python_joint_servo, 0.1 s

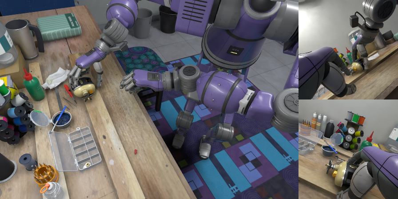R joints -44 57 64 132 27 -43 83, 388 -488 37, 37 5 -93, 71 -66 25, 70, tips 17 8 124, 24 90 125, 5 96 125, -10 42 60. L joints 110 -5 -104 102 -8 -39 93, 366 -338 58, 15 -63 -77, -34 70 -63, 14, tips 15 -26 124, 15 -68 125, 6 -43 74, -10 -40 66. Torso joints 265. Camera 821 -125 579, -63 -18 -75, -34 94 6
right.servo_j([-0.773, 0.998, 1.110, 2.301, 0.471, -0.756, 1.445])
right.gripper.move(0.070)
right.move_thumb(0.017, 0.008, 0.124)
right.move_index(0.024, 0.090, 0.125)
right.move_middle(0.005, 0.096, 0.125)
right.move_ring(-0.010, 0.042, 0.060)
left.servo_j([1.919, -0.086, -1.811, 1.779, -0.132, -0.679, 1.621])
left.gripper.move(0.014)
left.move_thumb(0.015, -0.026, 0.124)
left.move_index(0.015, -0.068, 0.125)
left.move_middle(0.006, -0.043, 0.074)
left.move_ring(-0.010, -0.040, 0.066)
torso.move(0.265)

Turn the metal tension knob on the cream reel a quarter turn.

right.servo_j([-0.813, 1.038, 1.178, 2.299, 0.574, -0.828, 1.399])
right.gripper.move(0.090)
right.move_thumb(0.015, 0.000, 0.125)
right.move_index(0.022, 0.102, 0.123)
right.move_middle(0.008, 0.108, 0.123)
right.move_ring(-0.010, 0.041, 0.065)
left.move_thumb(0.015, -0.027, 0.124)
left.move_index(0.015, -0.067, 0.125)
